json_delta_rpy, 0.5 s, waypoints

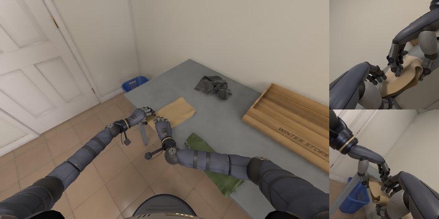R 518 40 3, 61 19 -77, 73 23 64, 35, tips 15 24 124, 21 73 125, 4 75 125, -13 72 121, -28 74 110. L 576 84 5, 44 -57 -69, -42 55 -72, 47, tips 15 -17 124, 21 -78 125, 4 -79 125, -13 -78 121, -28 -80 109. Base. Head 0 50. Camera 127 0 624, 64 0 -77, 0 -100 0

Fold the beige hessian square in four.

{"right": {"position": {"x": -6.4, "y": -1.1, "z": 10.2}, "grip": 0.26, "thumb": {"thumb_x": 0.0, "thumb_y": 4.7, "thumb_z": 0.8}, "index": {"index_x": 0.0, "index_y": -5.9, "index_z": 0.2}, "middle": {"middle_x": 0.0, "middle_y": -7.4, "middle_z": 0.7}, "ring": {"ring_x": 0.0, "ring_y": -7.0, "ring_z": 0.0}, "little": {"little_x": 0.0, "little_y": -7.1, "little_z": 0.0}}, "left": {"position": {"x": -3.6, "y": 4.0, "z": 10.4}, "grip": 0.31, "thumb": {"thumb_x": -0.4, "thumb_y": -7.4, "thumb_z": -0.4}, "index": {"index_x": 0.0, "index_y": 9.1, "index_z": 0.0}, "middle": {"middle_x": 0.0, "middle_y": 10.4, "middle_z": 0.0}, "ring": {"ring_x": 0.0, "ring_y": 10.2, "ring_z": 0.0}, "little": {"little_x": -0.1, "little_y": 9.7, "little_z": 0.0}}}
